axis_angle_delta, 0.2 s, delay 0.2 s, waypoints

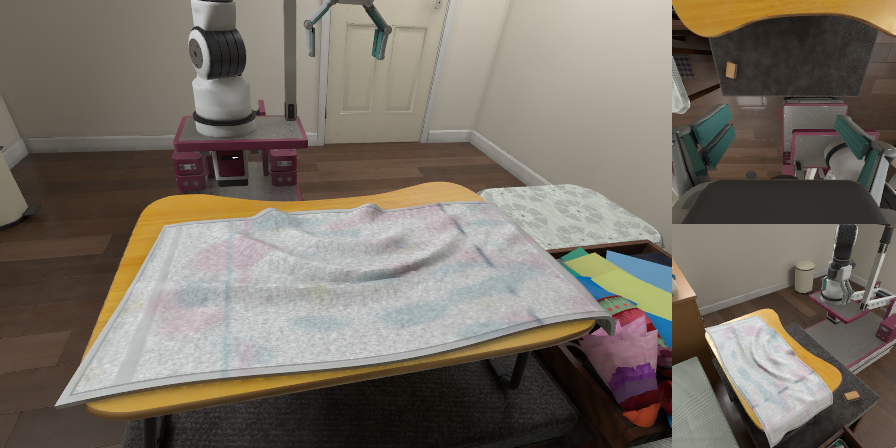R 657 255 471, 0 0 -100, 0 -100 0, 120. Camera 1389 66 600, -79 21 -57, 22 97 6

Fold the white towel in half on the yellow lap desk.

position: 1.1 -1.3 -0.7; gripper: 7.9
